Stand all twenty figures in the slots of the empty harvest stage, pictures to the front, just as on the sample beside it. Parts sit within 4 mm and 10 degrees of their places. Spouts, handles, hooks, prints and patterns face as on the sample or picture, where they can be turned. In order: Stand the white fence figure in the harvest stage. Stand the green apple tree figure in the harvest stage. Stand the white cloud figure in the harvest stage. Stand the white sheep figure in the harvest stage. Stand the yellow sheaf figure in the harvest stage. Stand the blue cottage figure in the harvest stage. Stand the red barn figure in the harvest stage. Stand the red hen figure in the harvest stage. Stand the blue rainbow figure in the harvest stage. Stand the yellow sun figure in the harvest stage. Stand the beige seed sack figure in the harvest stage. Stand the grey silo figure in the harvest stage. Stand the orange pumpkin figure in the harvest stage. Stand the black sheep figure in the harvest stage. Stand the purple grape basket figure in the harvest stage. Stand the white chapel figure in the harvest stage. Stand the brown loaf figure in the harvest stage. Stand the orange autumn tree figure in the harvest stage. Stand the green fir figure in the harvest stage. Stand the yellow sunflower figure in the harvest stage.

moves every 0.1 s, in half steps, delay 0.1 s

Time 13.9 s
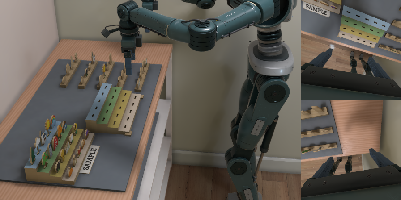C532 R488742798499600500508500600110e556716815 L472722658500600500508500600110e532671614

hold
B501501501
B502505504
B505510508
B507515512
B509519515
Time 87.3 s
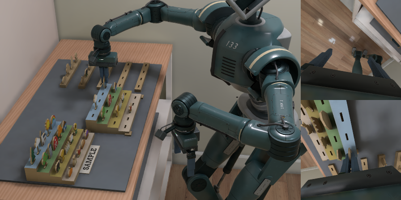C532 R442762703500600500401500516004e497707754 L515756558500600500472500596110e577704517

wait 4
R501500502
hold
hold
hold
R499504498
R499508498
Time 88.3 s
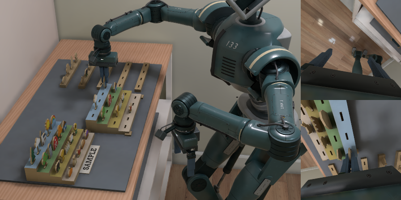C532 R442762703500600500401500516004e497707754 L515756558500600500472500596110e577704517

R499510498
R500512500
R500514500
R500514500
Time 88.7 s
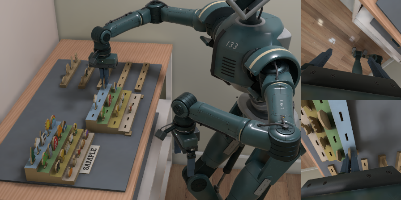C532 R442765703500600500401500516004e497708754 L515756558500600500472500596110e578704517

hold
hold
R500504500500500500511
hold
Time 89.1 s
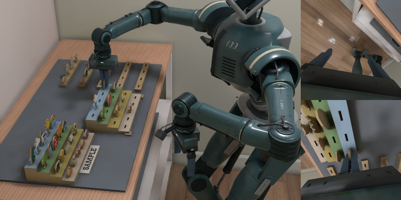C532 R442766703500600500401500516004e497708754 L515756558500600500472500596110e577704517

hold
hold
R500494500
R500478500
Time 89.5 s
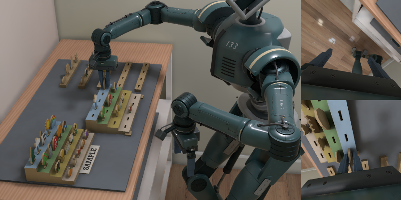C532 R442766703500600500401500516015e497708754 L515756558500600500472500596110e578704517

R500458500
R500446500
R498448505500500500511
R496468529
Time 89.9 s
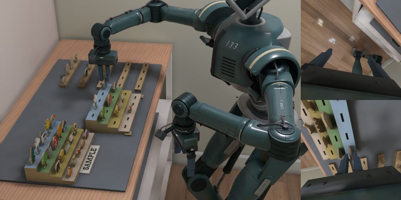C532 R442757703500600500401500516015e497705755 L515756558500600500472500596110e577704517

R494488556
R489498589e532486536
R486502615
R486500629
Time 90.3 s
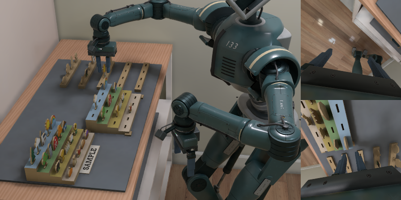C532 R441754717500600500401500516026e503703761 L515756558500600500472500596110e577705517

R485502627
R487510604
R490522573
R496530537
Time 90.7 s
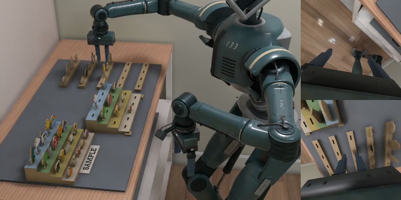C532 R438756741500600499401500516026e509703766 L515756558500600500472500596110e578705517

R499532516
R499520503
R500508500500500500500
hold
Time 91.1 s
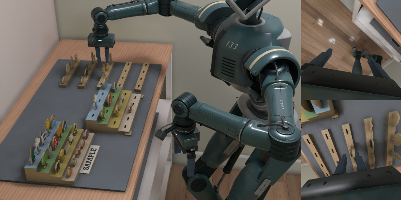C532 R437761745500600500401500516026e509704766 L515756558500600500472500596110e578705517

hold
R500500500
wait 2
R500530500
R500558500
R502568499
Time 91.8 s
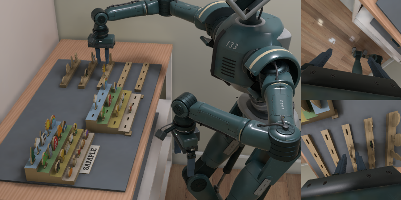C532 R437765744500600500401500516026e509706766 L515756558500600500472500596110e577705517

R502558499500500500489
R500540500
R500522500500500500475
R500508500
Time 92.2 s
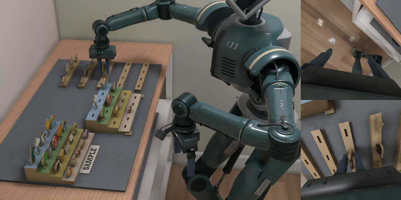C532 R437776744500600499401500516012e509708765 L515756558500600500472500596110e577705517

hold
hold
R500498500
R500480500
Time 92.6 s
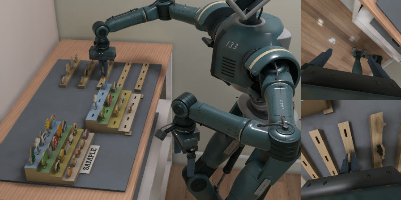C532 R437776744500600499401500516005e509708765 L515756558500600500472500596110e577705517

R501454493
R501422471e498476501
R502400444e491472495
R504394410e476478483
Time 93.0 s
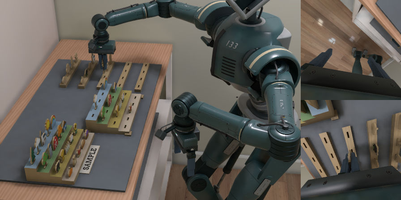C532 R438759736500600500401500516005e508704765 L515756558500600500472500596110e577704517

R506406382e464482471
R506436369
R507468366
R506490369
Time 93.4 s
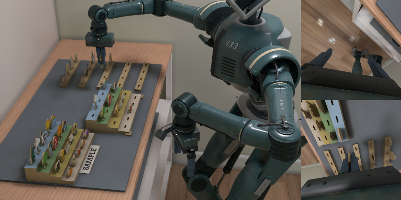C532 R439747712500600500401500516005e499702757 L515756558500600500472500596110e577704517

R505498376
R505510403
R504524434
R502550468e490512485
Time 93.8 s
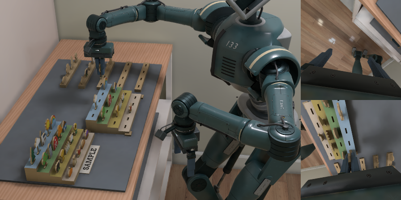C532 R440749691500600500401500516005e491703746 L515756558500600500472500596110e577704517

R500568491
R500562500
R501546502
R500524500
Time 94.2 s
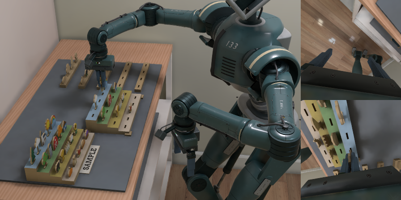C532 R440761690500600499401500516005e491707746 L515756558500600500472500596110e577704517

hold
hold
R500500500
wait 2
R498502501
R498506501
R500510500
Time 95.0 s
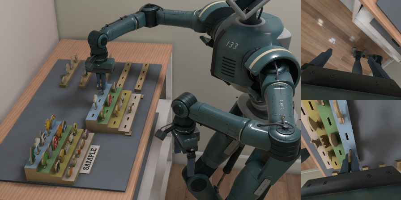C532 R440763690500600499401500516005e491708746 L515756558500600500472500596110e578704517

R500512500
R500512500
R500514500
hold
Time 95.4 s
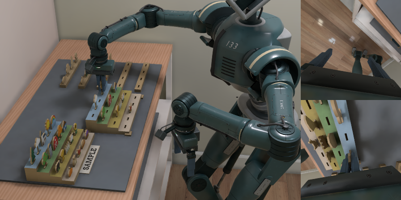C532 R440765690500600499401500516005e491709746 L515756558500600500472500596110e578704517

hold
hold
R500500500500500500511
hold
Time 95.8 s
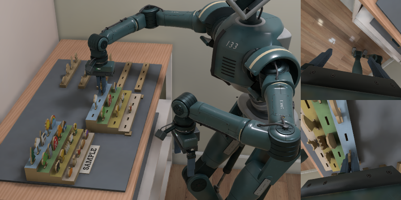C532 R440766690500600499401500516007e491709746 L515756558500600500472500596110e577704517

hold
hold
R500488500
R500468500
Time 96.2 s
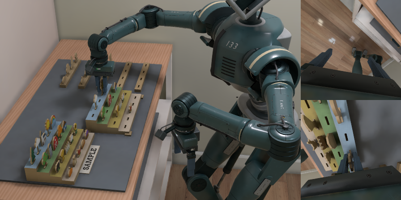C532 R440765690500600499401500516016e491709746 L515756558500600500472500596110e577704517

R500442500
R500418500
R501418511500514500500
R499444527500534500500e506474513
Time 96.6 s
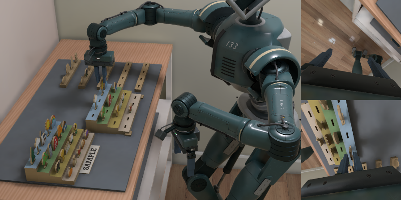C532 R440750691500600499402500519016e491704746 L515756558500600500472500596110e577704517

R499474549500560500510e517484527
R499492572500588500500e527496538
R500500584500606500500e535498545
R500502589500614500500
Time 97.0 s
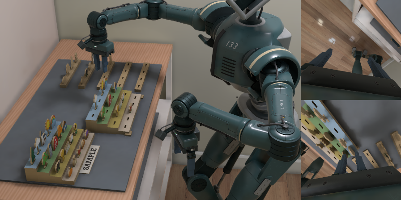C532 R440747704500600499429500571026e496702754 L515756558500600500472500596110e578704517

R500500589502616499500
R500500589502616499500
R499502591500616500500
R499500591500616500500
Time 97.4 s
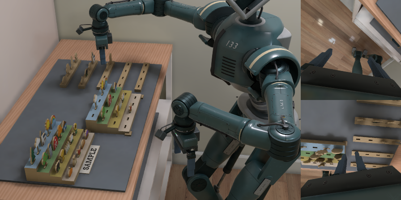C532 R440747723500600500506500600026e504702762 L515756558500600500472500596110e578704517

R499500591500616500500
R501502590502616499500e533492527
R500516589502616499500e527494520
R500540589500616500500e526504518
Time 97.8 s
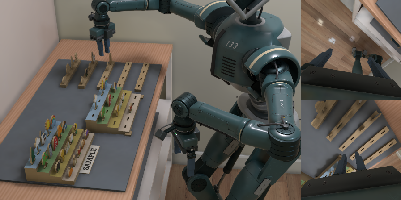C532 R440748742500600500579500561026e511701767 L515756558500600500472500596110e578704517

R501568586500610500500e523512516
R499586578503600501500e516512510
R499582558503576501500
R501560535501546502500
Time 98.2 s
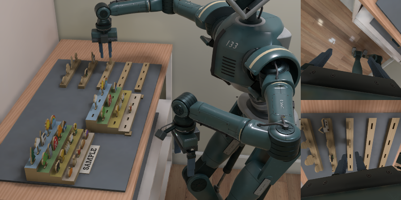C532 R440764758500600500600500494026e514703769 L515756558500600500472500596110e578704517

R501534517500522500500
R501514506
hold
hold
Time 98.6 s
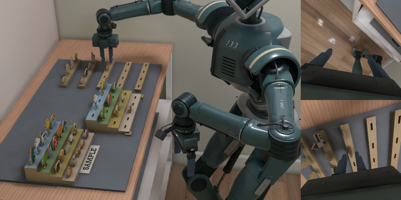C532 R440769761500600500599500484026e514704769 L515756558500600500472500596110e578704517

R499500498
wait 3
R500524500
R499546498500500500490
R500542500
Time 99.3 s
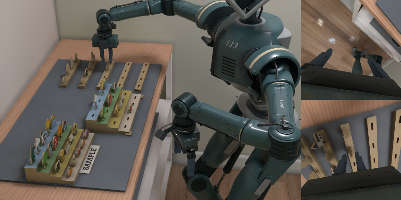C532 R440773760500600500599500484020e513706769 L515756558500600500472500596110e578704517

R500524500500500500481
hold
hold
hold
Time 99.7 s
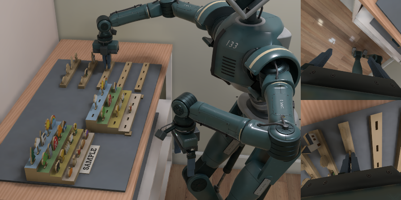C532 R440776760500600500599500484004e513707768 L515756558500600500472500596110e578704517

R500498500
R501480497
R501454493500494500500
R507424472500476500500
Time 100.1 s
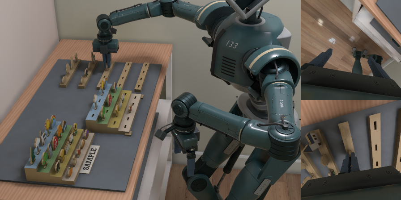C532 R440772760500600501599500486004e514705769 L515756558500600500472500596110e578704517

R513404447500454500500
R522414416500426500500
R529438389500402500500
R533468374499388498500
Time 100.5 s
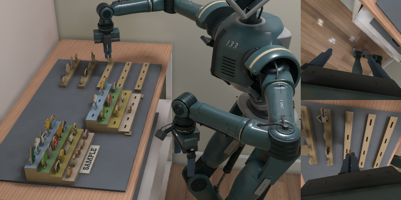C532 R444755743499600501593501536004e515702770 L515756558500600500472500596110e578704517

R533490369499384498500e475498485
R535500368499384498500e467498478
R535500368499384498500
R534502371499384498500
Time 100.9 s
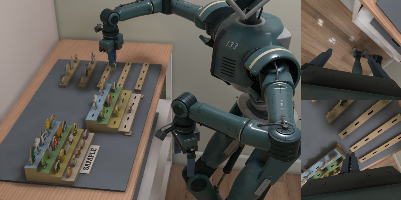C532 R452753716499600501535500594004e508703765 L515756558500600500472500596110e577704517

R533502369499384498500
R533500369497386499500
R536500370497386499500e443504436
R536500370499384498500e440502425
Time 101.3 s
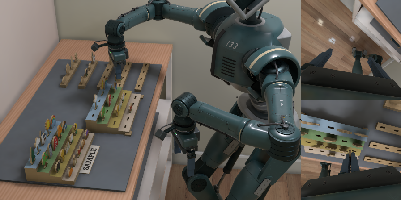C532 R459753688499600500452500588004e496705753 L515756558500600500472500596110e577704517

R533504374500386500500e441506413
R531520383500396500500e451514415
R526538401497410499500e463514427
R517566434497440499500e479530446
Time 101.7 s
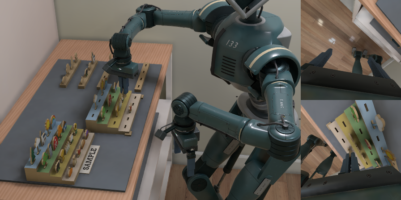C532 R466758664500600500405500530004e486707736 L515756558500600500472500596110e577704517

R510582464498468501500e493538470
R505570487500486500500
R501548497500496500500
R500522500
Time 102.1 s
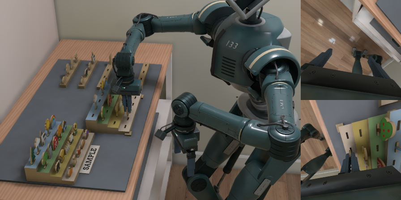C532 R467771659500600500401500515004e485713732 L515756558500600500472500596110e577704517

hold
R498500501
R498502501
hold
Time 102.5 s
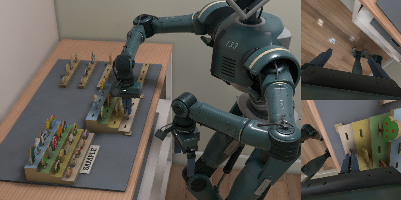C532 R467773659500600500401500516004e485714732 L515756558500600500472500596110e578704517

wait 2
R500502500
R499506498
R499510498
R500512500
